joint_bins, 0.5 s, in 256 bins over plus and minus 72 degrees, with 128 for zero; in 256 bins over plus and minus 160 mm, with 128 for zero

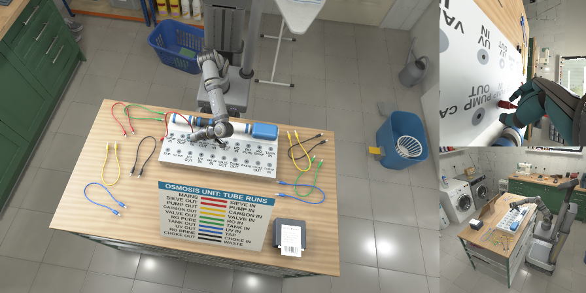R joints 11 33 32 84 -60 99 76, 469 -50 69, -53 -30 -79, 49 -87 0, 18, tips 13 18 104, 13 60 105, 5 37 63. Torso joints 467. Base. Camera 1072 141 1191, -45 -5 -89, -15 99 2

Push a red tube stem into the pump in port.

128 128 128 128 128 128 128 27 128 134 128 128 124 128 128 128 128 128 128 128 128
